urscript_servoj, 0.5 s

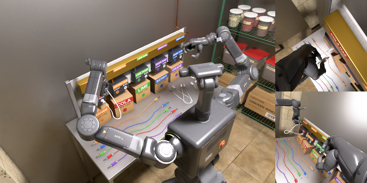R joints 73 83 -17 111 120 -79 11, 335 -308 458, 20 42 -88, 78 47 41, 17, tips 16 24 107, 17 70 108, 6 43 74, -10 40 66, -22 39 59. L joints 112 38 -82 82 97 -100 140, 536 163 350, 21 -65 -73, -10 -76 64, 3, tips 19 -33 107, 18 -57 108, 6 -45 63, -10 -43 56, -22 -42 51. Torso joints 310. Base. Camera -322 581 1103, 61 -46 -64, -64 -77 -6
servoj([1.2781, 1.4539, -0.2910, 1.9343, 2.0961, -1.3753, 0.1957]) # right
rq_move(209) # right
set_thumb([0.016, 0.024, 0.107]) # right
set_index([0.017, 0.070, 0.108]) # right
set_middle([0.006, 0.043, 0.074]) # right
set_ring([-0.010, 0.040, 0.066]) # right
set_little([-0.022, 0.039, 0.059]) # right
servoj([1.9610, 0.6547, -1.4353, 1.4381, 1.6887, -1.7517, 2.4444]) # left
rq_move(248) # left
set_thumb([0.019, -0.033, 0.107]) # left
set_index([0.018, -0.057, 0.108]) # left
set_middle([0.006, -0.045, 0.063]) # left
set_ring([-0.010, -0.043, 0.056]) # left
set_little([-0.022, -0.042, 0.051]) # left
set_torso([0.310])
set_base([0.000, 0.000, 0.0000])

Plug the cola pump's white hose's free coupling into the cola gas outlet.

servoj([1.2773, 1.4547, -0.2909, 1.9347, 2.0966, -1.3745, 0.1953]) # right
rq_move(208) # right
set_thumb([0.016, 0.024, 0.106]) # right
set_little([-0.021, 0.039, 0.059]) # right
servoj([1.9605, 0.5460, -1.4715, 1.1913, 1.7103, -1.7837, 2.2768]) # left
rq_move(255) # left
set_thumb([0.022, -0.050, 0.097]) # left
set_index([0.022, -0.042, 0.099]) # left
set_little([-0.021, -0.041, 0.051]) # left
